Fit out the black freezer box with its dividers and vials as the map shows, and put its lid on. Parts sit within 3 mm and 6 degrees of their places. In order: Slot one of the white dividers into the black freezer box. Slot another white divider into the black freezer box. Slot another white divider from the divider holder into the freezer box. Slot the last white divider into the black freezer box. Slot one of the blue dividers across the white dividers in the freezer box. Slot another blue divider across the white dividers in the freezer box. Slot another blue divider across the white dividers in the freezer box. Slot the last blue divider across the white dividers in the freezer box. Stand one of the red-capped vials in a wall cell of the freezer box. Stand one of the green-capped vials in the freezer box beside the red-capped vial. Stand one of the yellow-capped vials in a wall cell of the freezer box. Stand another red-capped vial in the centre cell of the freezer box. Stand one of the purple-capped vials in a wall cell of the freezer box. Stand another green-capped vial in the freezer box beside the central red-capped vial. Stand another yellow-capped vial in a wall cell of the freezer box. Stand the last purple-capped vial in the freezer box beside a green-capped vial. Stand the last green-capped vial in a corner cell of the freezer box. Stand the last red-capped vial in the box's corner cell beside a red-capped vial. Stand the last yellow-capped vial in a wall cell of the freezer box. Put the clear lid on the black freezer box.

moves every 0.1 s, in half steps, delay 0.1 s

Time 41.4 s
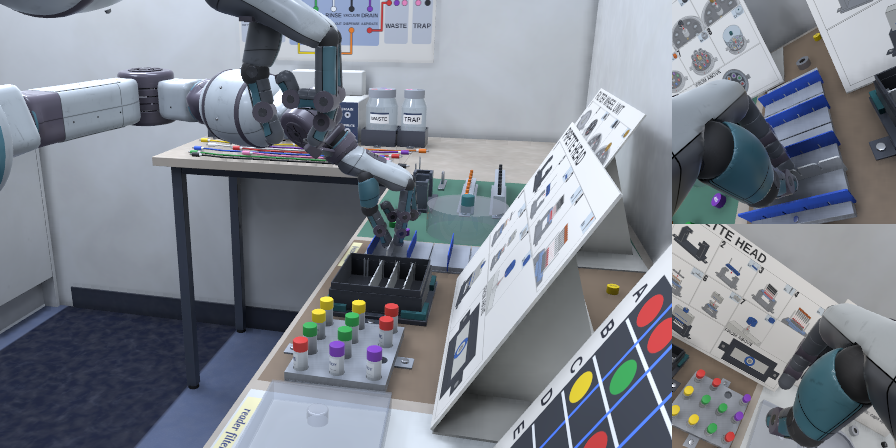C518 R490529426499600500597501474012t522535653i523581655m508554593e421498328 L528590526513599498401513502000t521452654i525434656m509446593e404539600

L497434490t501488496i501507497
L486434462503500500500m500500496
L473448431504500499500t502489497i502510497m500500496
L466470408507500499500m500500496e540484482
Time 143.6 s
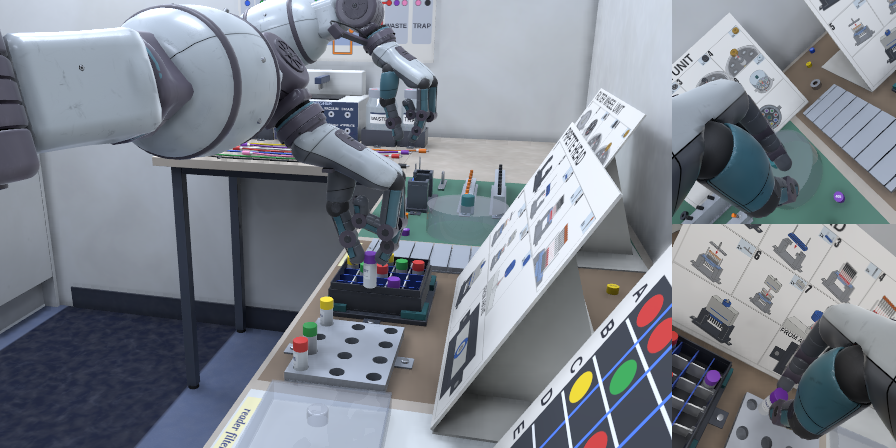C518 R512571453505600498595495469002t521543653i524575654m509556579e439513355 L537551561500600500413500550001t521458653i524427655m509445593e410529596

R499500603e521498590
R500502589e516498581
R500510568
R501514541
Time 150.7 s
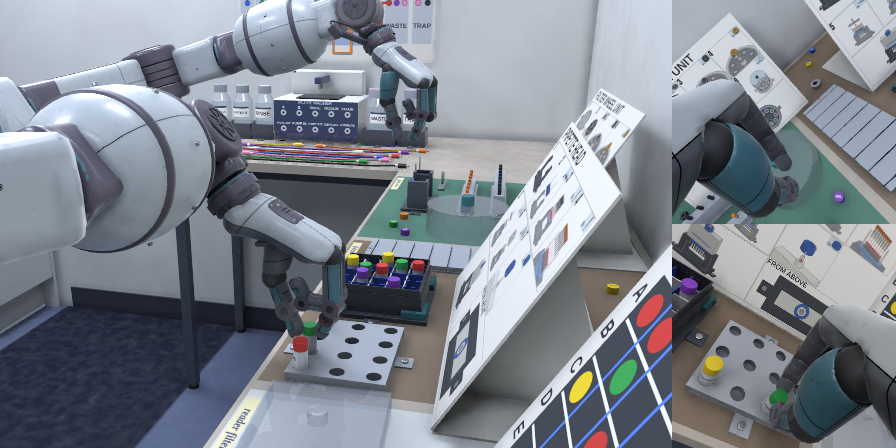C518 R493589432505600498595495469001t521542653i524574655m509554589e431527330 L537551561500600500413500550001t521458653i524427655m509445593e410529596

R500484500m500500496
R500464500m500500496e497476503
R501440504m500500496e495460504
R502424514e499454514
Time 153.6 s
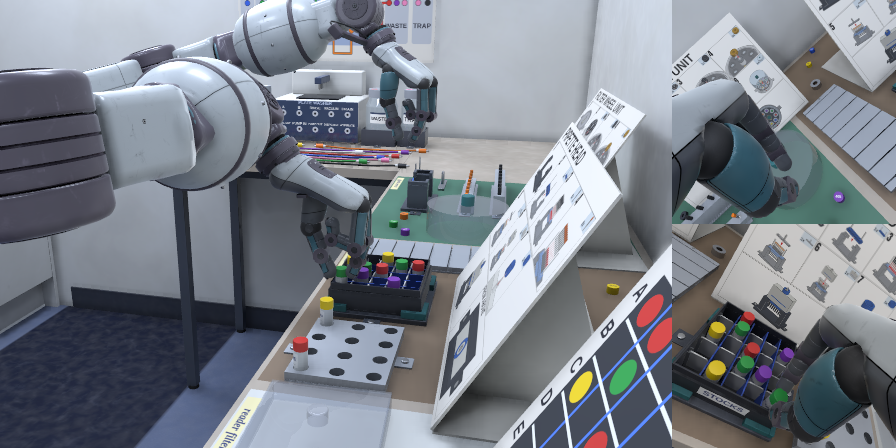C518 R503585469507600497595493471002t521542653i524574655m509555579e444524366 L537551561500600500413500550001t521458653i524427655m509445593e410529596

Rm500499500
hold
Rt500499500i500501500
Rt500497500i500503500
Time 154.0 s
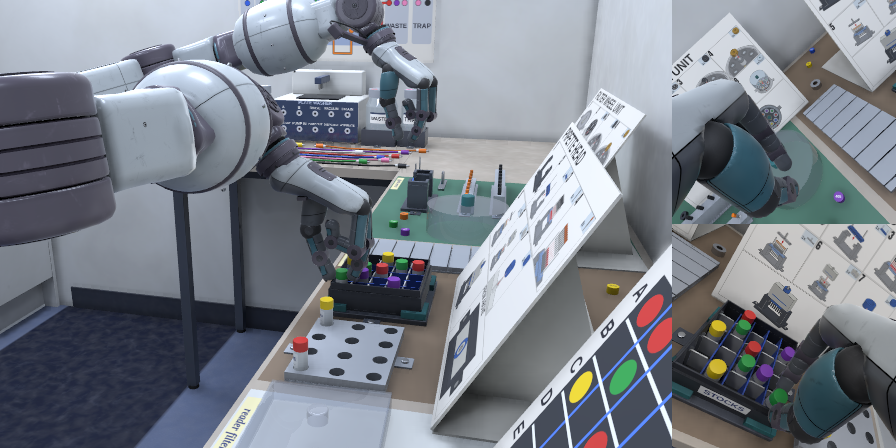C518 R503586469507600497595493471005t521540653i524575655m509555579e444524366 L537551561500600500413500550001t521458653i524427655m509445593e410529596

Rt500496500i499503500
Rt500498500i499503500m500500502
Rm500500505
hold
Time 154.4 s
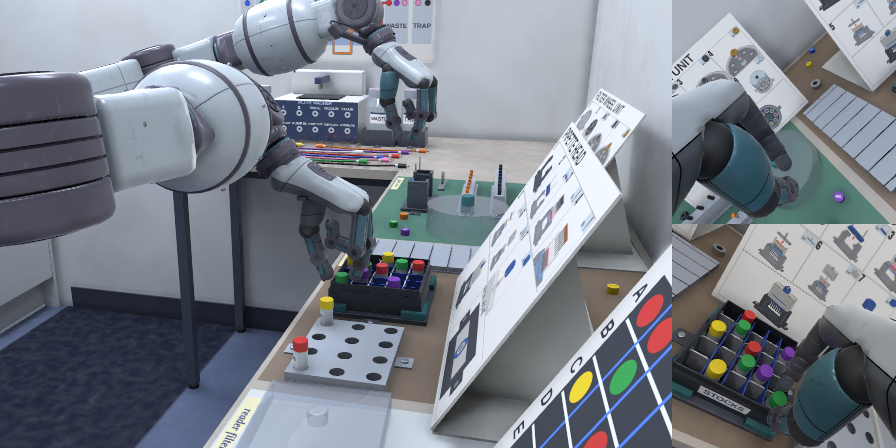C518 R503586469507600497595493471010t521537653i523579655m509555579e444524366 L537551561500600500413500550001t521458653i524427655m509445593e410529596

Rm500500509
hold
Rm499501505
Rm499500503
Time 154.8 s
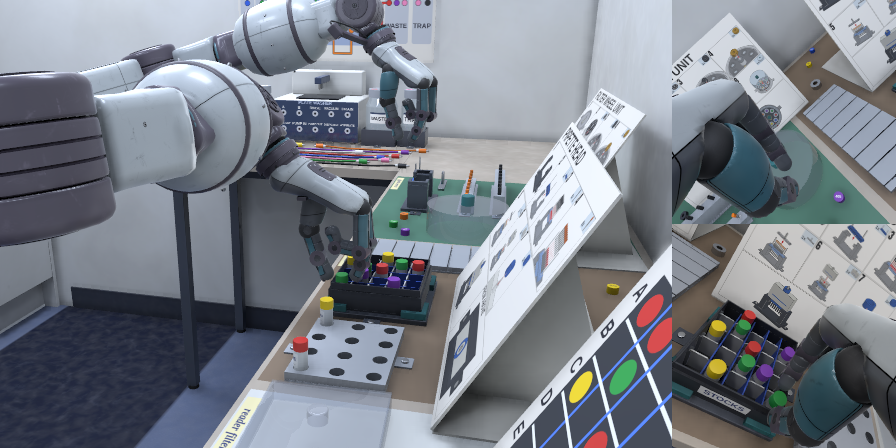C518 R503586469507600497595493471010t521537653i523580655m509554589e444524366 L537551561500600500413500550001t521458653i524427655m509445593e410529596

hold
R500490500m500500502
R498472501502502499500
R495456485t501498501i500502500m500500501e493474485
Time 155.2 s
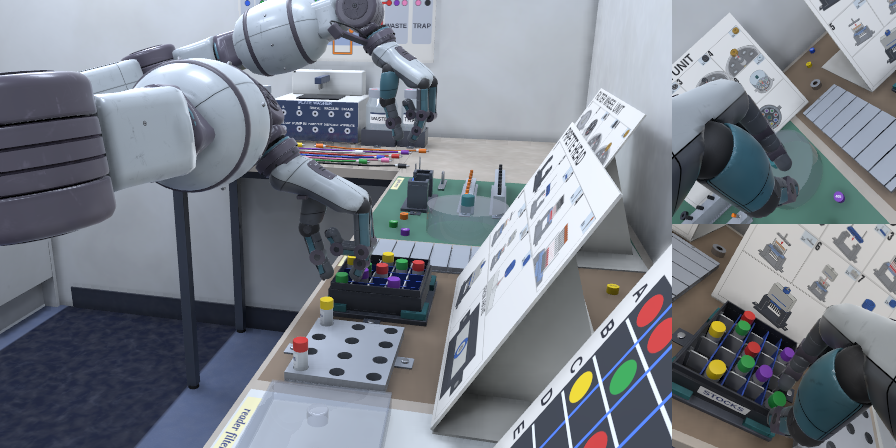C518 R503584469507600497595493471010t521537653i523580655m508555592e444523366 L537551561500600500413500550001t521458653i524427655m509445593e410529596

R489448459e486468462
R480458428e479472429
R474482401501502502500e472492406
R469506387e466504392
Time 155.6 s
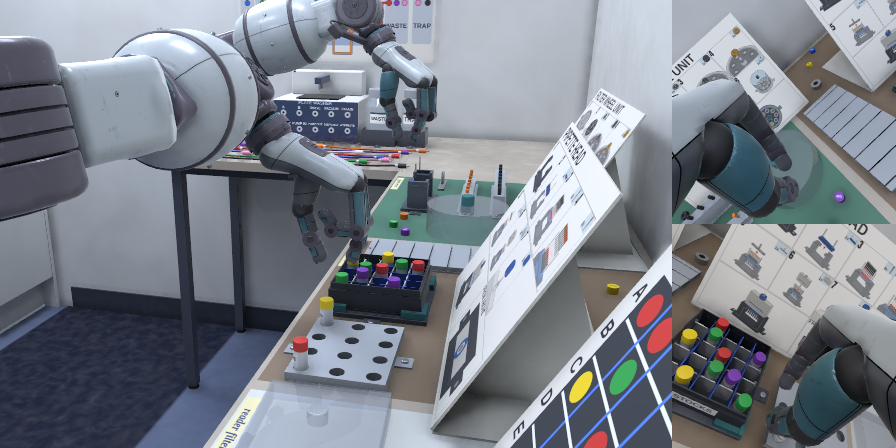C518 R500576457507600498595492470013t522535654i523581655m508554593e440518354 L536551561500600499413500550001t521458653i524427655m509445593e410529596

R471510383e459508388
R469510384500500503500e452504388
R468510385e447508392
R472512400e450510408
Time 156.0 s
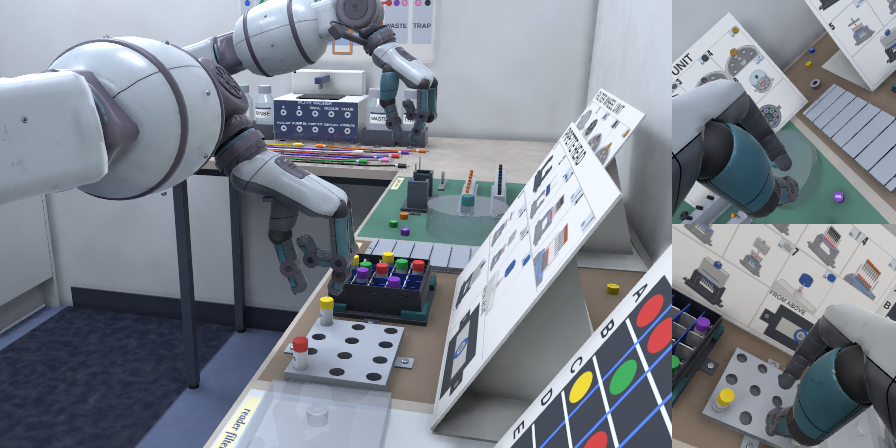C518 R494578433507600498595493469013t522535654i523581655m508554593e431520331 L537551561500600499413500550001t521458653i524427655m509445593e410529596

R478526424500500503500e462518430
R488530455
R496528480
R499516496
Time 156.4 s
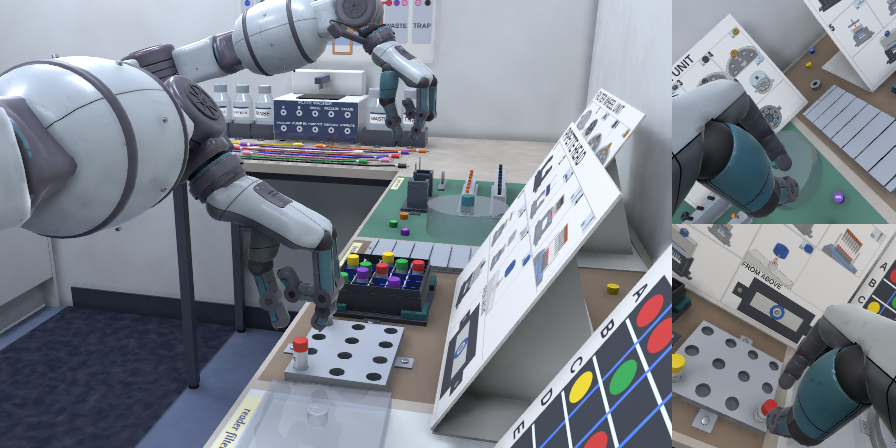C518 R490583422506600499595494470013t522535654i523581655m508554593e425523321 L537550561500600500413500550001t521458653i524427655m509445593e410529596

R501508502
hold
R500500500
hold
R500502500
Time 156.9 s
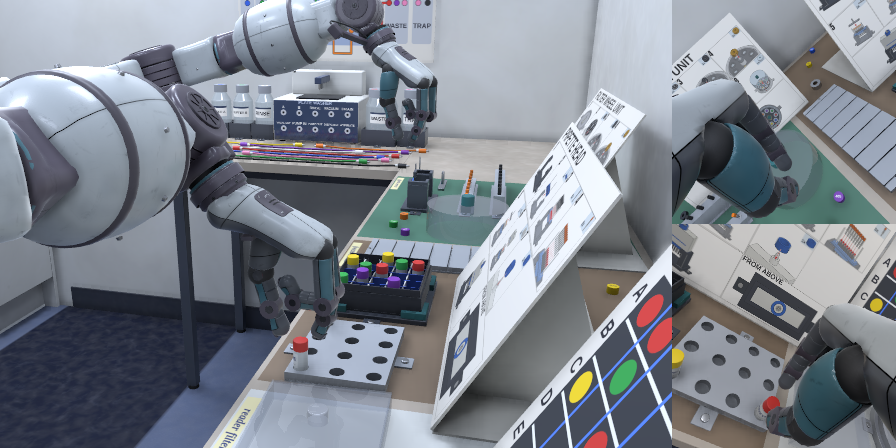C518 R490584422506600498595494469013t522535654i523581655m508554593e425524321 L537551561500600500413500550001t521458653i524427655m509445593e410529596

R500512500
R498524501
R498526501
R500522500
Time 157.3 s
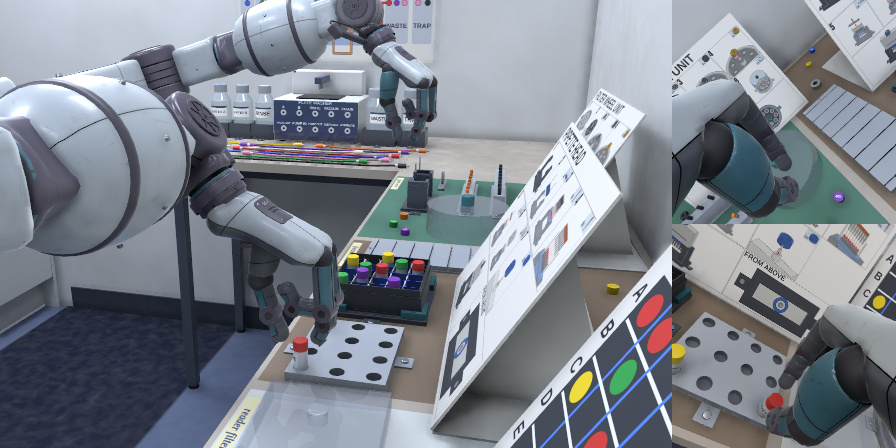C518 R490588422505600498595494469013t522535654i523581655m508554593e426526321 L537551561500600500413500550001t521458653i524427655m509445593e410529596

hold
hold
hold
Rt500506500i500496500
Rt500507499i501494500
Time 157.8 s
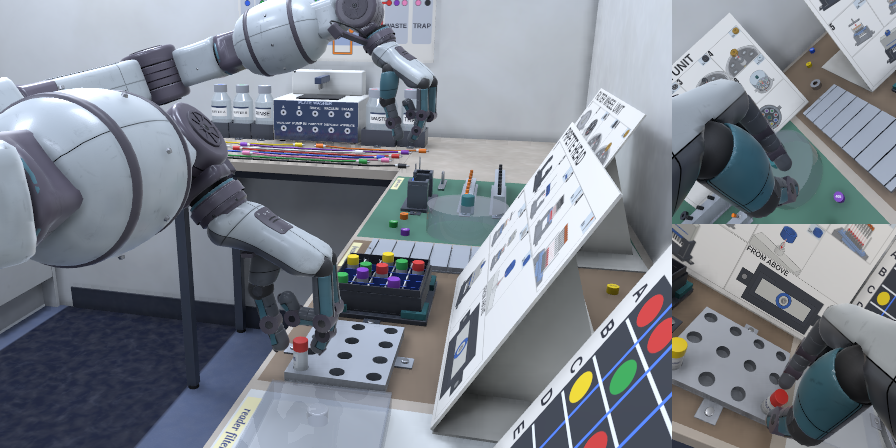C518 R490589422506600498595494469013t522535654i523581655m508554593e426527321 L537551561500600500413500550001t521458653i524427655m509445593e410529596

Rt500507499i501494500
Rt500506500i501494500
Rt500501499i500497499
Rt500505498i500493498m500500498
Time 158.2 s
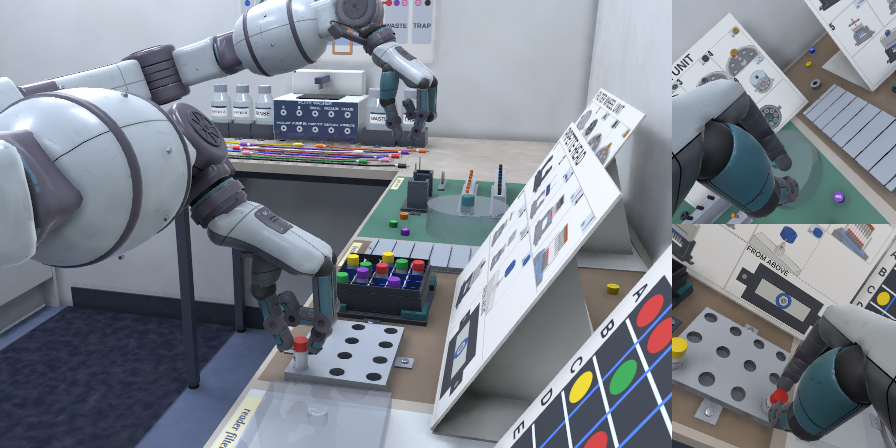C518 R490589422506600498595494469004t522541654i524576656m508554593e426527321 L537551561500600500413500550001t521458653i524427655m509445593e410529596

Rt501510496i502489496m500499496
Rt501513496i502488496
R500492500i502488496m500500496e498488501
R500474500t501513496m500500496e496480498
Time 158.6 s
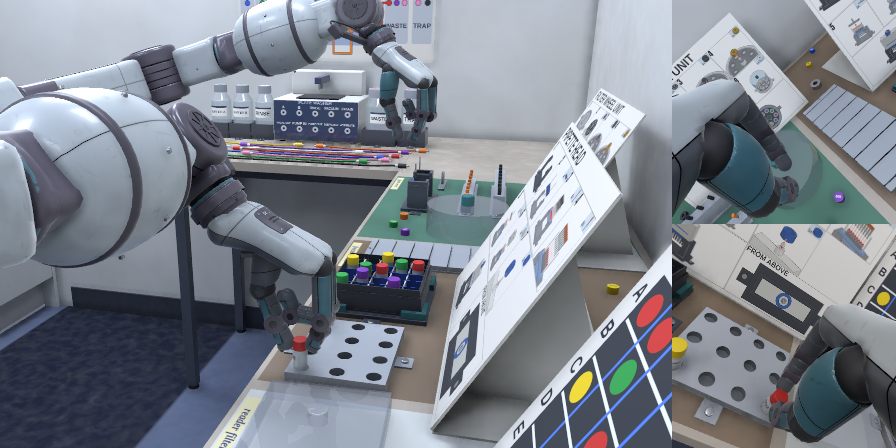C518 R490589422506600498595494469002t521542653i524574655m508554589e426527321 L537551561500600500413500550001t521458653i524427655m509445593e410529596

R501448504i502488496m500500496e496468501
R505426509m500500496e498462510 Le500502500
R519422528t502513496i502487496m500500496e510458531
R539440558m500500496e531468561
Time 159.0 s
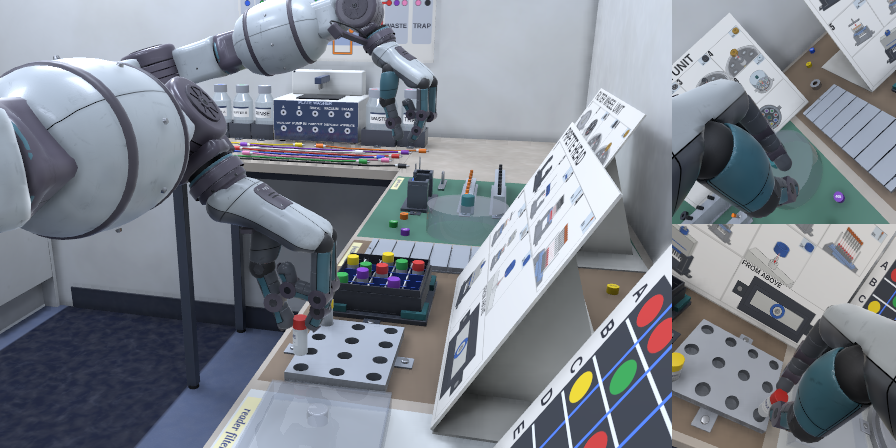C518 R491578423506600499595494469002t521542653i524574655m508554584e426519323 L537551561500600500413500550001t521458653i524427655m509445593e410529596

R556470584m500500497e547484586
R565488597m500501497e551494596
R566498599e548500599
R566500596e544504604
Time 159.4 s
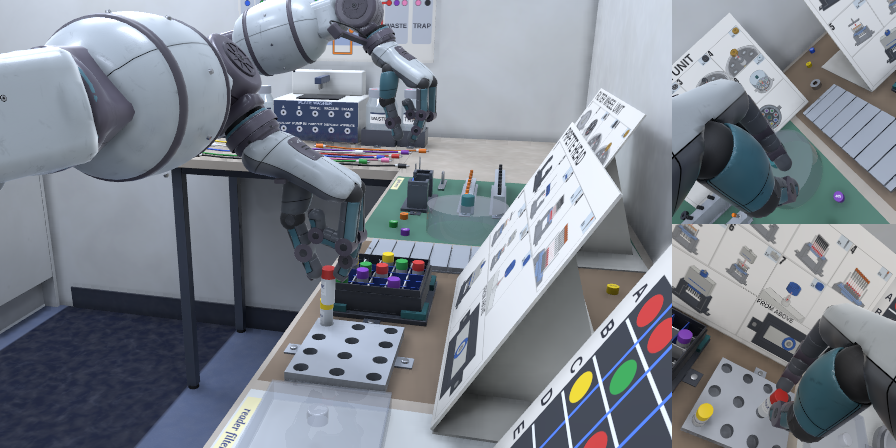C518 R500572437505600498595495469002t522542653i524574655m508554580e433517337 L537551561500600500413500550001t521458653i524427655m509445593e410529596

R566500596e537502602
R565502597e534508605
R566500599e527506606
R566502599e524508611
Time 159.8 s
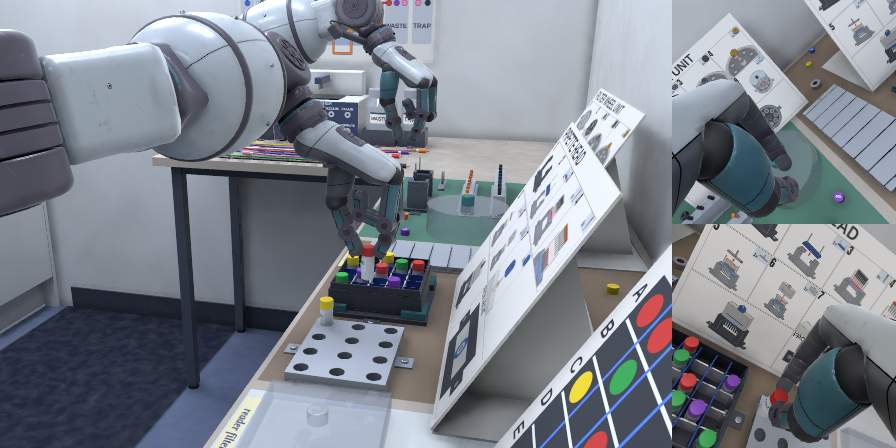C518 R515571459504600498595495469002t522542653i524574655m508555579e443518364 L537550561500600500413500550001t521458653i524427655m509445593e410529596

R566500596e518508613
R565500594e513510617
R559504584e506512603
R547508568e502516582
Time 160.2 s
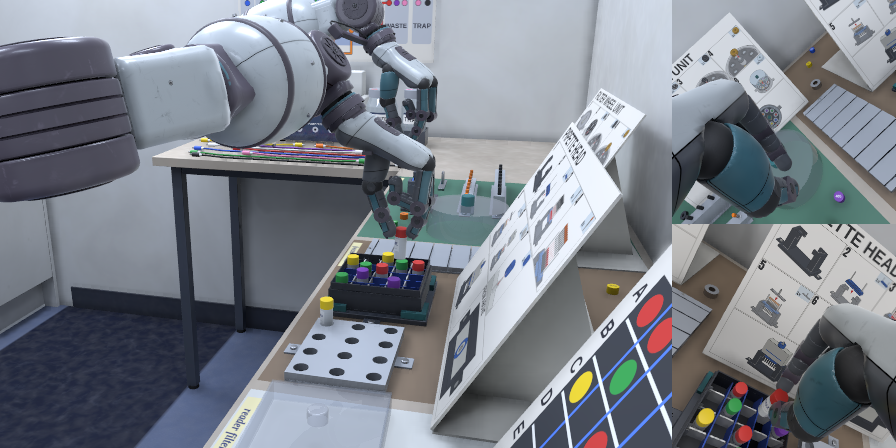C518 R526572476504600498595495469002t522542653i524574655m508555579e445519382 L537551561500600500413500550001t521458653i524427655m509445593e410529596

R532514544e500516552
R517516523e500514524
R507512505e500508503
R502506499502498499500e500502494
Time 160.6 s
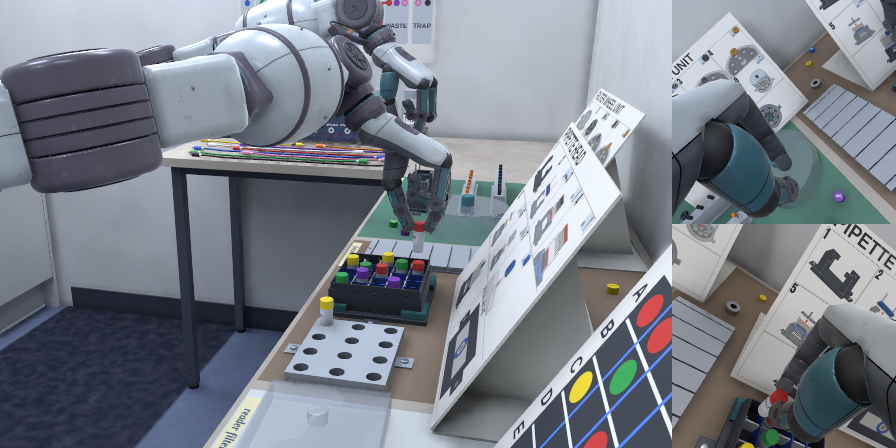C518 R534574487505600498595495469002t522542653i524574655m508555579e446522396 L537551561500600500413500550001t521458653i524427655m509445593e410529596

hold
hold
R501512502499500498500
R501524502497500497500
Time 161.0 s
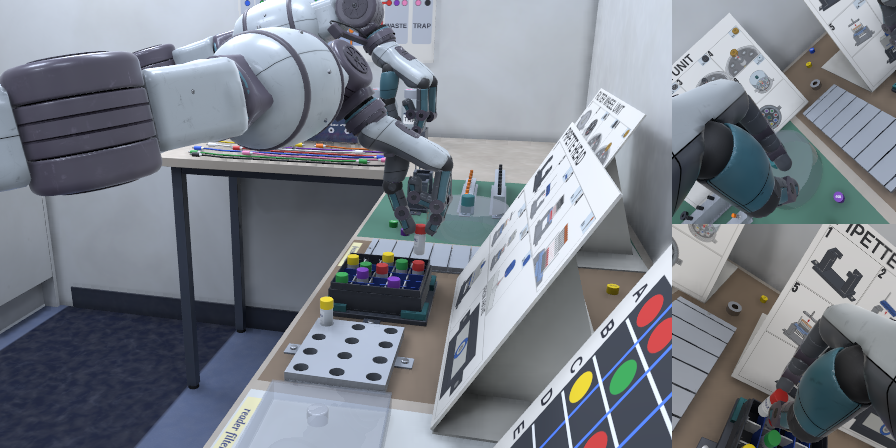C518 R534575487505600499595494470002t522542653i524574655m508555579e446522395 L537551561500600500413500550001t521458653i524427655m509445593e410529596

R501532502497500497500
R501532502
R498534501e504530499
R498536501e506544498
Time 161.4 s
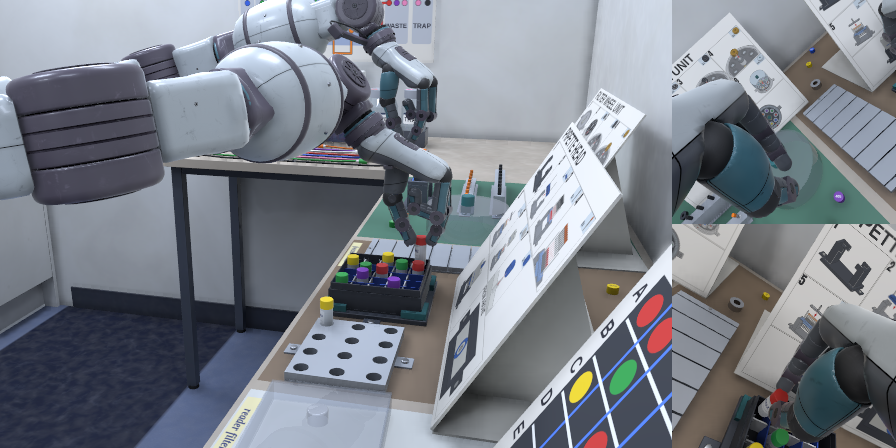C518 R534580487507600497595492470002t522542653i524574655m508555579e446525396 L537551561500600500413500550001t521458653i524427655m509445593e410529596

R500528500e503536495
R500520500t501510498i501490497m500501500e502524496
R500508500t500503499i500497499m500501500e501506502
Rt500500499i500501500m500499500
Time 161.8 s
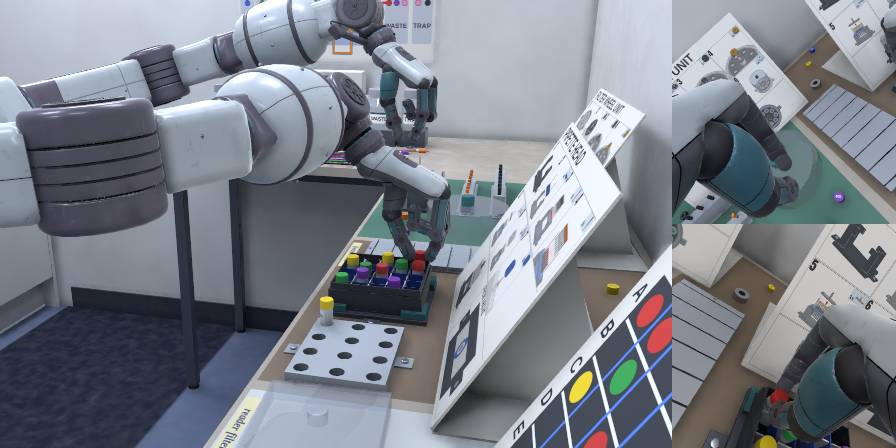C518 R534586487507600497595493470003t521542653i524574655m508556579e447532395 L537551561500600500413500550001t521458653i524427655m509445593e410529596

Rt500499500m500499500
hold
Rt500499500i500501500
Rt501498500i500503500
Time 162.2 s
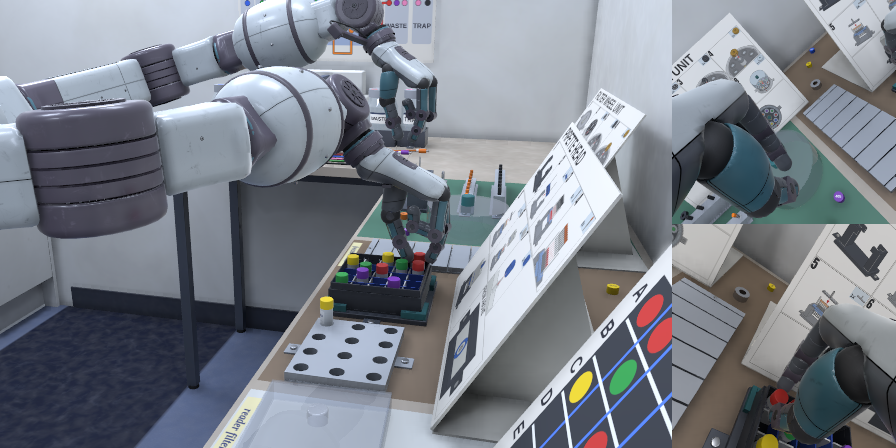C518 R534586487507600497595493470005t521540653i524576655m509555579e447532395 L537551561500600500413500550001t521458653i524427655m509445593e410529596

hold
Rt500498500m500500502
Ri500501500m500500505
Rm500499510
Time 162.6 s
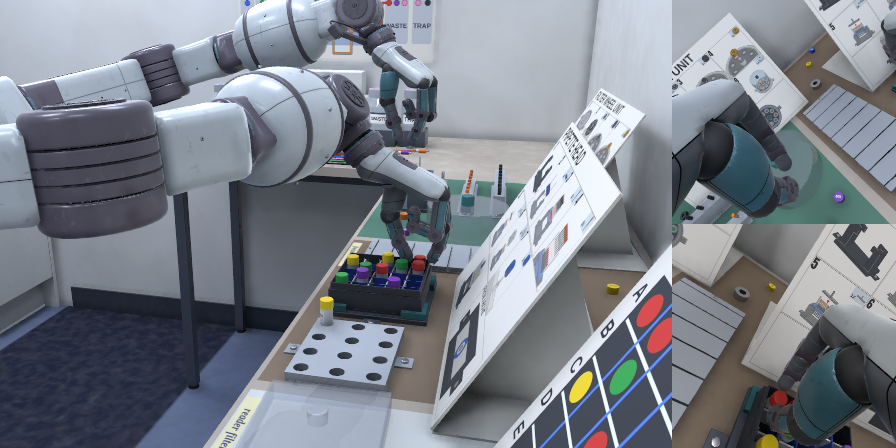C518 R534586487507600497595493470008t522538653i524579655m509555579e447532395 L537551561500600500413500550001t521458653i524427655m509445593e410529596

Rt500499500
Ri499501500m500500503
Rm500500503
hold
Rm500500503
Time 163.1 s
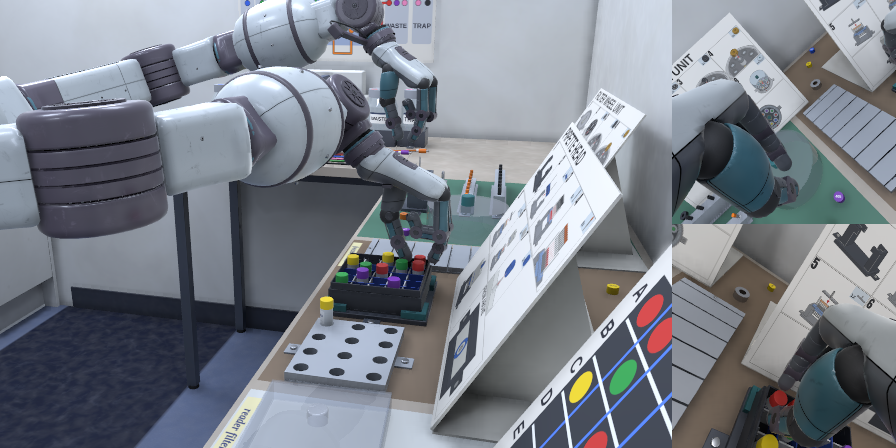C518 R534586487507600497595493470010t521537653i523580655m509554590e447532395 L537551561500600500413500550001t521458653i524427655m509445593e410529596

R500490500m500501502
R502472499m500501502
R492456491499482498500t500498501i500501500
R475448474500454500500
